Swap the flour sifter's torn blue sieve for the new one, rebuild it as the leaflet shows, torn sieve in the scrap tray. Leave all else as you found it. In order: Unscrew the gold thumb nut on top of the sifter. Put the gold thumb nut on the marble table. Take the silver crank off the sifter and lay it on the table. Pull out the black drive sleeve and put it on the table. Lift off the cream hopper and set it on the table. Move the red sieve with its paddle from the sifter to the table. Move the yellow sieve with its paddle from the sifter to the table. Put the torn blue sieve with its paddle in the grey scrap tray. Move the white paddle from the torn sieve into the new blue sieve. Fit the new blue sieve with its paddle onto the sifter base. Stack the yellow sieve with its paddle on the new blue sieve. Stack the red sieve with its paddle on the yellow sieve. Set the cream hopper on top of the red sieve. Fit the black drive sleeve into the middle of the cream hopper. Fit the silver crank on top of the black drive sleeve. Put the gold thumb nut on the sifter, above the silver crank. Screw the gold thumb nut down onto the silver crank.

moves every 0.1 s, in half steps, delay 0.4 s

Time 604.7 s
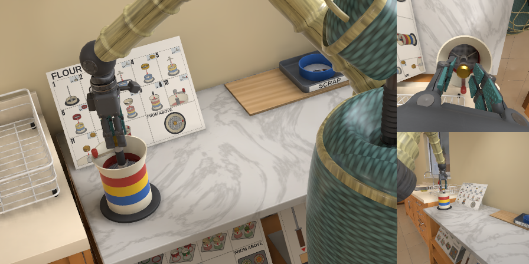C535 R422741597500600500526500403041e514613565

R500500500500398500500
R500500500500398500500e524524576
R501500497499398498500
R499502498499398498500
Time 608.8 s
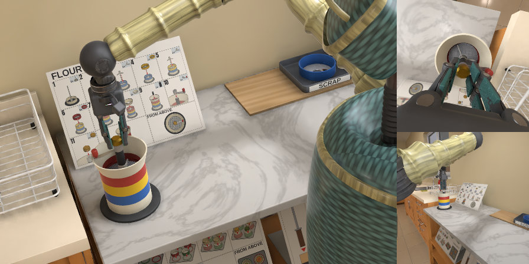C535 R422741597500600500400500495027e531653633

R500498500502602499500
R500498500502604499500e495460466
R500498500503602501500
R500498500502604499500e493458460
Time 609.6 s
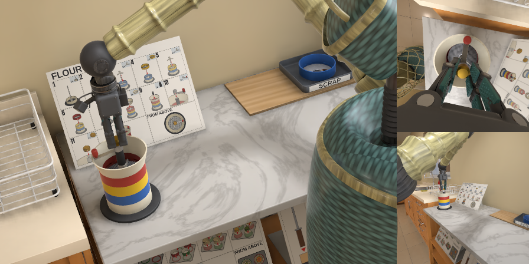C535 R422741597500600499497501600027e529636619

R501498502503604501500
R501498502502604499500
R501498504502604499500e482464434
R501498504502604499500
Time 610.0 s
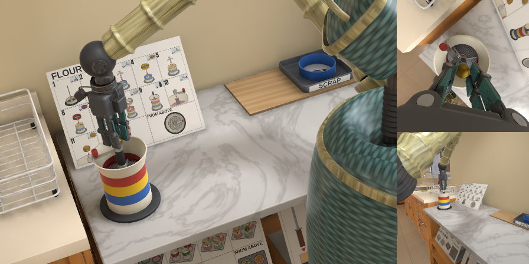C535 R422742597500600500569500572027e527628608

R501498504502602499500
R501496504503606501500e479470425
R501496504503608501500
R503496501502600499500
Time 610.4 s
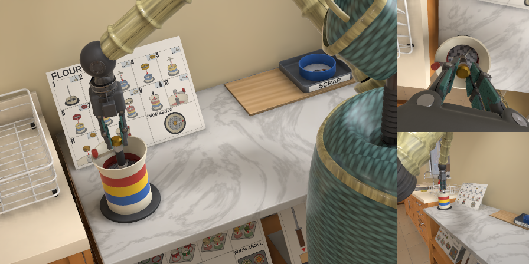C535 R422742597500600499600500502027e523620595

R501496502502562499500
R501498502502522499500
hold
hold
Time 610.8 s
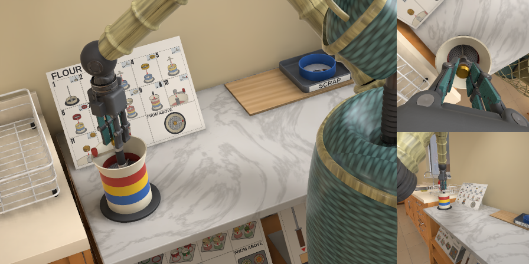C535 R422742597500600500573500432027e518615578

R503498501500544500500e492496475
R503498501500588500500
R503498501500604500500e474494422
R501498502502598499500
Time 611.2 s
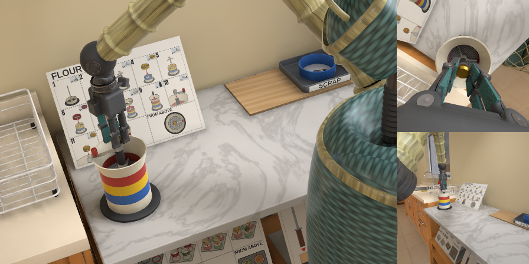C535 R422742597500600500566500425027e517614576

R503498501503562501500
hold
hold
hold
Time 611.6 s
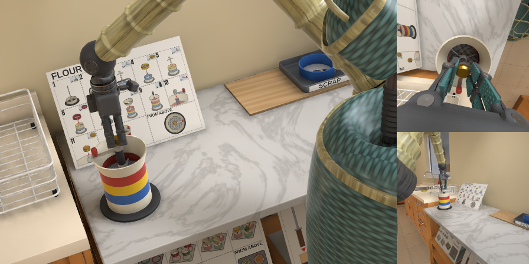C535 R421742597500600499504499400028e512613562

R501498502499500498521
hold
R502498499500500500500
R501500497
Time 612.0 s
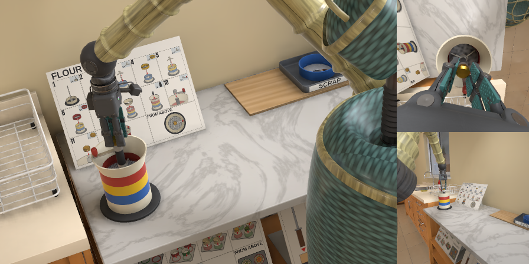C535 R422742597499600500494500400027e511613559

R499488498
R500470500e513488500
R508448493500500500540e527476493
R523430482500500500540e542462480
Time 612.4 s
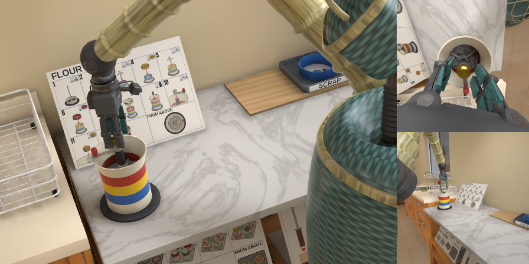C535 R422741597500600500493500400048e511613559

R544430466500500500540e554452467
R562446452500500500540e563450460
R562466452499500498521e557458462
R549478465499500498500e544470473
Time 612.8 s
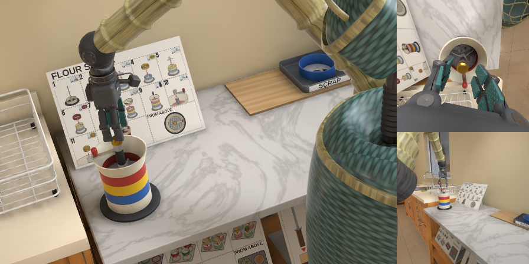C535 R424731596500600500493500400071e517608557

R528488478e527482485
R511496490
hold
R500500500
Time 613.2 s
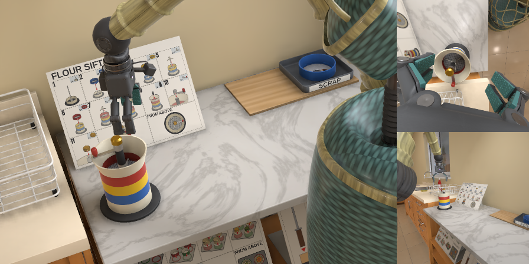C535 R436722586499600500493500400112e529598549

hold
hold
hold
hold
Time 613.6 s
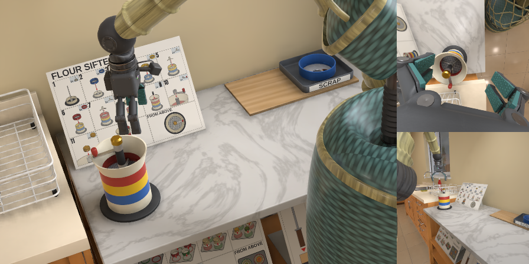C535 R438722585500600500494500400112e531598548

hold
hold
hold
hold
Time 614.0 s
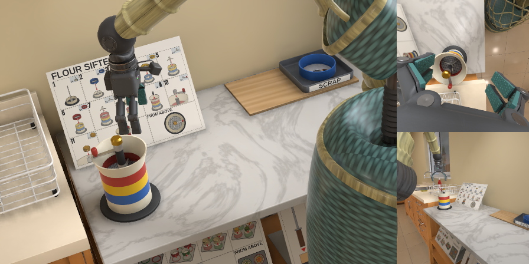C535 R438721585500600500494500400112e531598548

hold
hold
hold
hold
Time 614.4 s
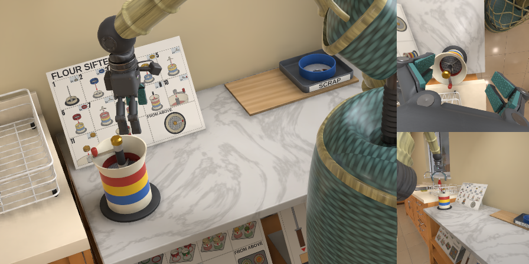C535 R438721585500600500494500400112e531598548

done
